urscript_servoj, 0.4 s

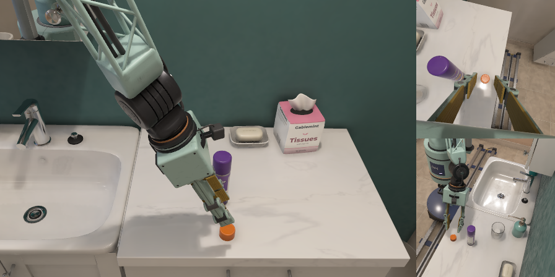R joints -37 34 125 -95 13 -56, 657 387 113, 42 5 -91, 11 -99 0, 55. Torso joints 154. Camera 596 -148 765, 3 76 -64, 100 -2 3
servoj([-0.6530, 0.5987, 2.1825, -1.6561, 0.2194, -0.9782])
rq_move(175)
set_torso([0.154])

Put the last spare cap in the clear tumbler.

servoj([-0.6526, 0.6334, 2.1923, -1.8566, 0.2304, -0.7732])
